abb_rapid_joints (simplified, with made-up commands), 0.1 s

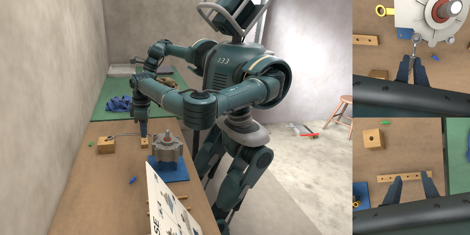R joints 91 74 -84 141 -106 88 72, 371 -262 210, 40 -4 -92, -9 -100 0, 40. L joints 88 20 -90 97 -91 90 -124, 429 25 148, -1 0 -100, 36 93 -1, 11. Torso joints 415. Base. Camera 606 782 598, -34 -83 -44, -93 37 2
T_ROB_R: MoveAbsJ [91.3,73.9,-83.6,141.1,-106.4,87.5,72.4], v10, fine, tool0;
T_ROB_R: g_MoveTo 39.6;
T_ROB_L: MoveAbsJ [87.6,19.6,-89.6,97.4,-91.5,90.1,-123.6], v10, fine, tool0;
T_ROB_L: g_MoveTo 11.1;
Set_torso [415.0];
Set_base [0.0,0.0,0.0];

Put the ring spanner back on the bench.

T_ROB_R: MoveAbsJ [91.3,74.0,-83.6,141.1,-106.4,87.5,72.4], v10, fine, tool0;
T_ROB_L: MoveAbsJ [88.3,18.4,-88.6,93.2,-88.2,92.5,-122.7], v200, fine, tool0;
T_ROB_L: g_MoveTo 0.0;
Set_base [0.1,0.1,0.0];
